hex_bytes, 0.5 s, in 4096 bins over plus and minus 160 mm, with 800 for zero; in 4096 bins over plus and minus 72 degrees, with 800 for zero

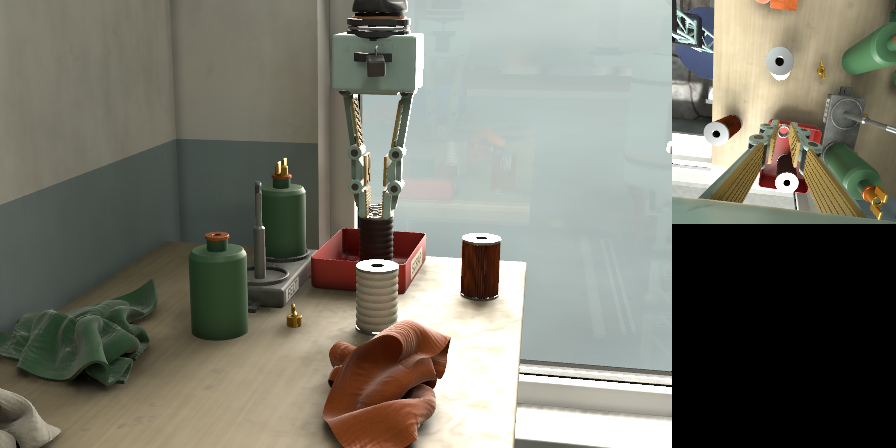R 59 286 1300, 0 100 1, -97 -1 23, 21. Base. Camera 436, 0 24 97, 100 0 0

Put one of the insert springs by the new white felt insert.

D1E70C8AE800800800E7D800800800
